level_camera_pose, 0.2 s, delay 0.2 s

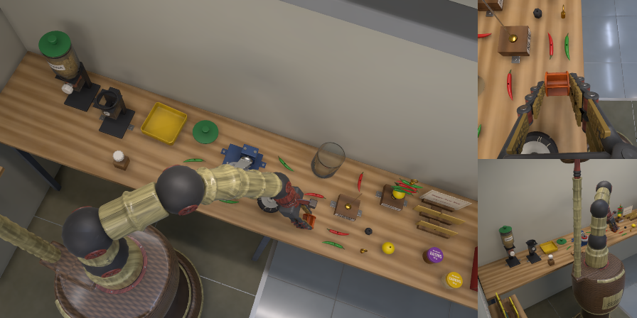R 329 1486 387, 49 86 -14, -28 1 -96, 41. Base. Camera 1604, 6 92 38, 100 -6 0
R582871347549586486472501404041 B500500500

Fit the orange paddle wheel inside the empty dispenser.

R562861359546588489471503404032
